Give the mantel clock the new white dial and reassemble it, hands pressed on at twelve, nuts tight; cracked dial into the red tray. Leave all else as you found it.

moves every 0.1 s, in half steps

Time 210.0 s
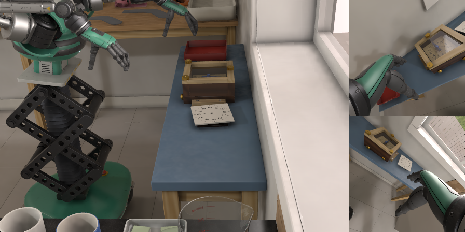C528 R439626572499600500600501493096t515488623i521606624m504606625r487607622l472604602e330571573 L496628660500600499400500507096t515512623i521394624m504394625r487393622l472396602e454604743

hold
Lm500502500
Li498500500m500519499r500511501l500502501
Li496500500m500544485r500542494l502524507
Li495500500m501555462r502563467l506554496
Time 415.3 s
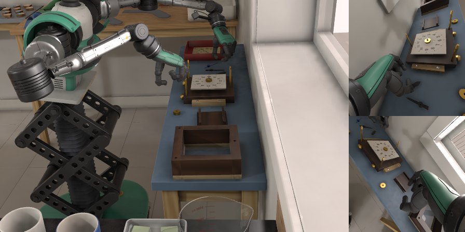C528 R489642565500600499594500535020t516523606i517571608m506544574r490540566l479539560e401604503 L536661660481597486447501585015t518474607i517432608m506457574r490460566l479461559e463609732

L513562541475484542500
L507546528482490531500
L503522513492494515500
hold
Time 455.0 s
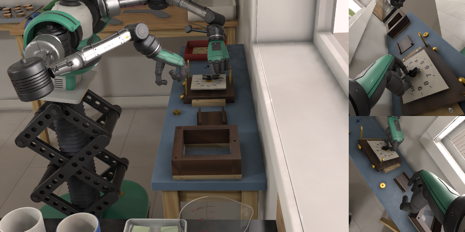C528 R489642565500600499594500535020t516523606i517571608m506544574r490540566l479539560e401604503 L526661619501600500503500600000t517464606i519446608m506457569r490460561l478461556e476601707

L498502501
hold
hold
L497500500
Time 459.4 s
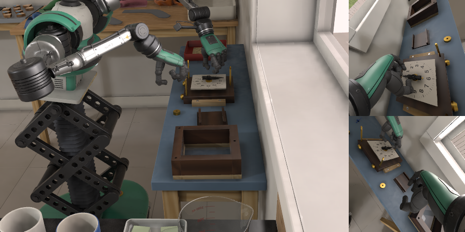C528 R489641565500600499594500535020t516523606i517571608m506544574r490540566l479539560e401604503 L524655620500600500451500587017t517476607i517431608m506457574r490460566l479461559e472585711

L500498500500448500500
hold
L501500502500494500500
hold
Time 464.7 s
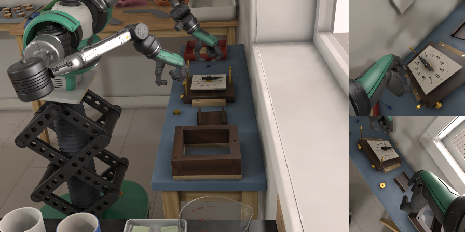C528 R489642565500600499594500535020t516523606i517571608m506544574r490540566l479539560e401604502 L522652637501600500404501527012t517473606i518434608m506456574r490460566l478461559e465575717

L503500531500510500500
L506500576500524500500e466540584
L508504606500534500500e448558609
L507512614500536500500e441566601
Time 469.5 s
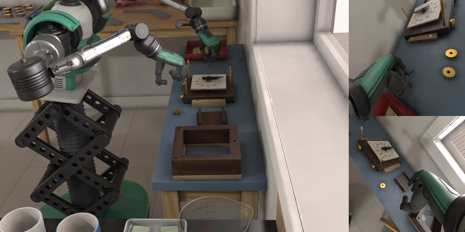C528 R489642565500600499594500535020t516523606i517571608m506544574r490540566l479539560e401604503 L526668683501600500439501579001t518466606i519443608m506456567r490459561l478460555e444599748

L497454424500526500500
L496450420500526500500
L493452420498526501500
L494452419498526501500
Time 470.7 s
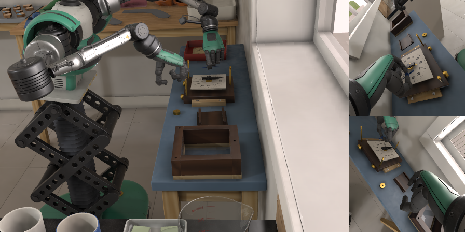C528 R489642565500600499594500535020t516523606i517571608m506544574r490540566l479539560e401604503 L523656628500600500497500600001t518466606i519443608m506456567r490459561l478460555e471594718

L494508421499526498500e530516433
L494506437499520498500e520512446
L496504467499512498500
hold
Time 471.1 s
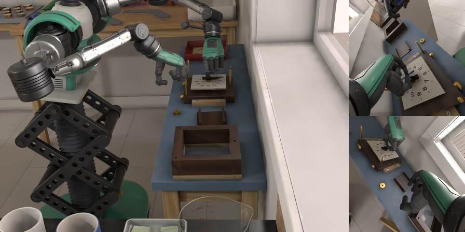C528 R489642565500600499594500535020t516523606i517571608m506544574r490540566l479539560e401604503 L521657617500600500510500599001t518466606i519443608m506456567r490459560l478460555e476597706

L501498502
hold
L501500502500500500500
L502504509500506500500
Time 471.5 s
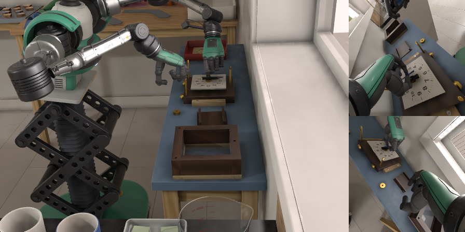C528 R489642565500600499594500535020t516523606i517571608m506544574r490540566l479539560e401604503 L522657618500600499510501599001t518466606i519443608m506456567r490459560l478460555e476597707

L504506515500510500500
L503506513
L501506507
hold
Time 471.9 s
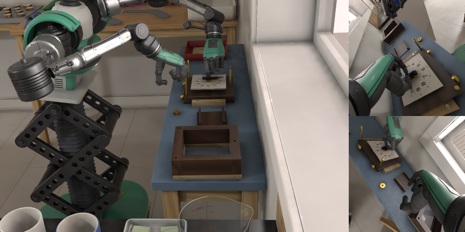C528 R489642565500600499594500535020t516523606i517571608m506544574r490540566l479539560e401604503 L522658620500600499514501599001t518466606i519443608m506456567r490459560l478460555e476599707

hold
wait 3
L500500503
hold
hold
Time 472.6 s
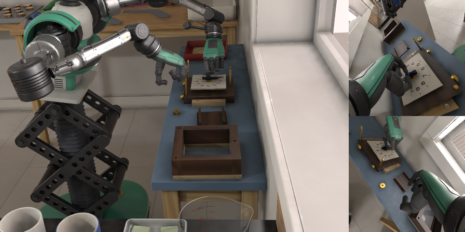C528 R489642565500600499594500535020t516523606i517571608m506544574r490540566l479539560e401604503 L522658620500600499514501599001t518466606i519443608m506456567r490459560l478460555e476599707

L500498500
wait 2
L499500498
hold
L499502498
hold
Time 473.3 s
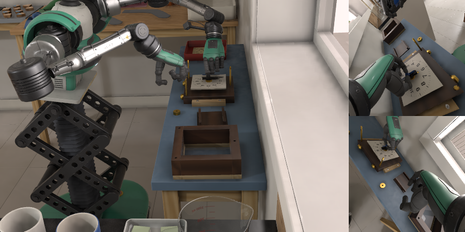C528 R489642565500600499594500535020t516523606i517571608m506544574r490540566l479539560e401604503 L522659620500600499514501599001t518466606i519443608m506456567r490459560l478460555e476599707

L499502498
L500502500
L500504500
L500504500
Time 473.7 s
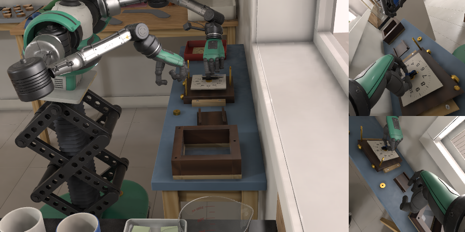C528 R489642565500600499594500535020t516523606i517571608m506544574r490540566l479539560e401604503 L522659620500600499514501599001t518466606i519443608m506456567r490459560l478460555e476599707

hold
hold
hold
L498500501
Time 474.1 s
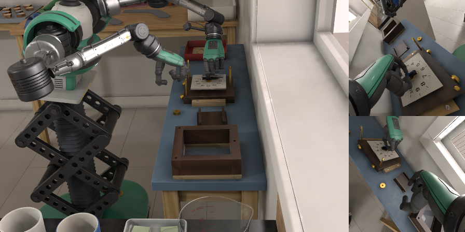C528 R489642565500600499594500535020t516523606i517571608m506544574r490540566l479539560e401604503 L522659620500600499514501599001t518466606i519443608m506456567r490459560l478460555e476599707

hold
L499500498
hold
L500500500
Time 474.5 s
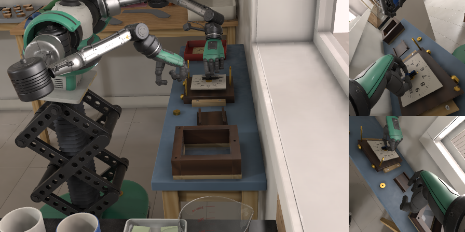C528 R489642565500600499594500535020t516523606i517571608m506544574r490540566l479539560e401604503 L522659620500600499514500599001t518466606i519443608m506456567r490459560l478460555e476599707

L500500500
hold
hold
L500500500t500499500i500502499
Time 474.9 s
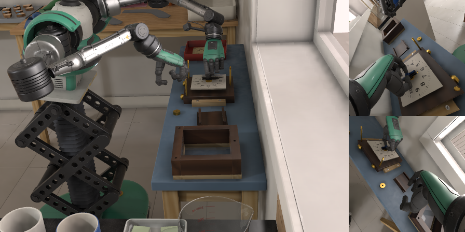C528 R489642565500600499594500535020t516523606i517571608m506544574r490540566l479539560e401604503 L522660620500600499514501599001t518466606i519443608m506456567r490459560l478460555e476599707

Lt500499500i500501500
Lt500501500i500499500
Lt500502500i500498500
Lt500503500i500497500
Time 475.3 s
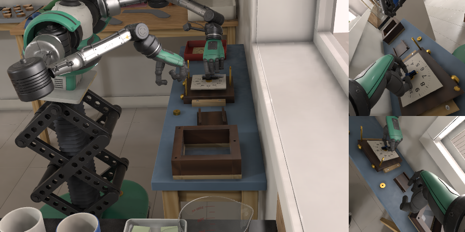C528 R489642565500600499594500535020t516523606i517571608m506544574r490540566l479539560e401604503 L522660620500600499514501599003t518467606i519442608m506456567r490459560l478460555e476599707

Lt500503500i500497500
Lt500505500i499493500m500500503r500500502l500500502
Lt500503500m500500505r500502503
Li499496500m500500505r500501505
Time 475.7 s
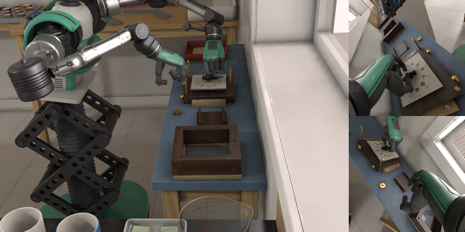C528 R489642565500600499594500535020t516523606i517571608m506544574r490540566l479539560e401604503 L522660620500600499514501599011t518472606i518435608m506456571r490460562l478460556e476599707

Li499499500m500500504r500501503l500500502
L498498501r500500502
L498494501r500500501
L500490500r500500501
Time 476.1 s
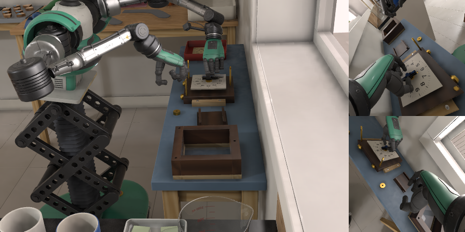C528 R489642565500600499594500535020t516523606i517571608m506544574r490540566l479539560e401604503 L522659620500600499514501599011t518472606i518435608m506457574r490460565l478460558e476599707

L500486500l501501501
L501486510
L505486527
L506492532l500500501
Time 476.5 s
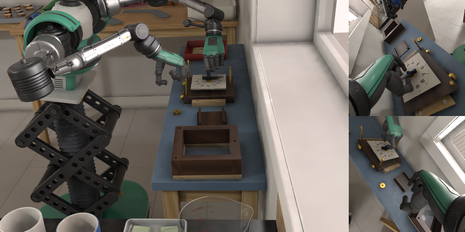C528 R489642565500600499594500535020t516523606i517571608m506544574r490540566l479539560e401604503 L523656623501600499514501599011t518472606i518435608m506457574r490460566l479461559e475598709

L503500519
L501506504
L500506500
L500506500
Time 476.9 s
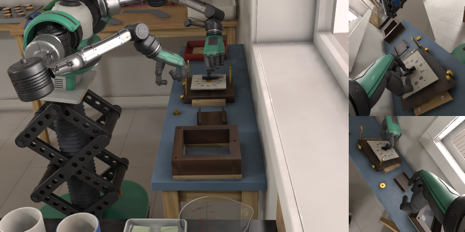C528 R489642565500600499594500535020t516523606i517571608m506544574r490540566l479539560e401604503 L523657624500600499514501599011t518472606i518435608m506457574r490460566l478461560e475599711

L500508500
L500506500e500494497
Le500494497
hold
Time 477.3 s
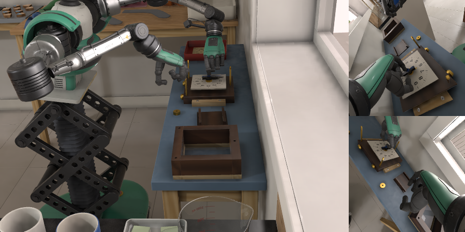C528 R489642565500600499594500535020t516523606i517571608m506544574r490540566l479539560e401604503 L523658624500600499514501599011t518472606i518435607m506457574r490460566l478461560e475598710

hold
hold
L498502501502494499500i500499501
L498502501500488500500
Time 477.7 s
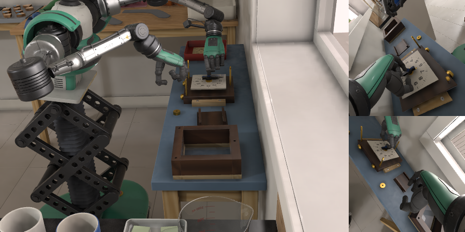C528 R489642565500600499594500535020t516523606i517571608m506544574r490540566l479539560e401604503 L523658624501600499511500599011t518472606i518435607m506457574r490460566l478461560e475598711

L498502501500490500500
Li499498501
hold
hold
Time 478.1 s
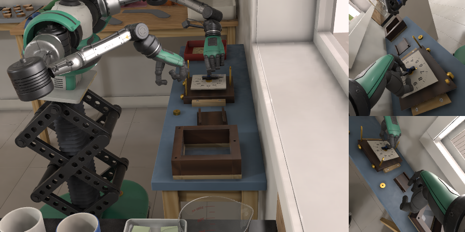C528 R489642565500600499594500535020t516523606i517571608m506544574r490540566l479539560e401604503 L523658624501600499508501600011t518472606i517435607m506457574r490460566l478461560e474598712

hold
L500506500
L500508500
L500512500i499498502
L500514500
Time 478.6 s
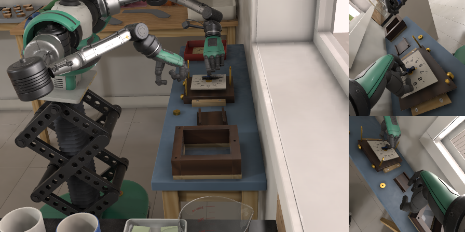C528 R489642565500600499594500535020t516523606i517571608m506544574r490540566l479539560e401604503 L523658624501600499508501600011t518472606i518435607m506457574r490460566l478461560e474598712

L498518501
L500522503503500500500i499497503
L500526503
L500528503i499496504
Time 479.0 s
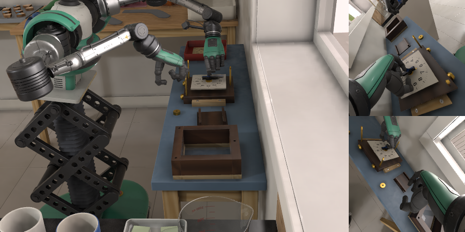C528 R489642565500600499594500535020t516523606i517571608m506544574r490540566l479539560e401604503 L523659624501600498508502600011t518472606i518436605m506457574r490460566l478461560e474599712

Li499496505
Li498495506
Li498495507
Li498494507
R506500498500496500500 L498524504t499503500i497490507
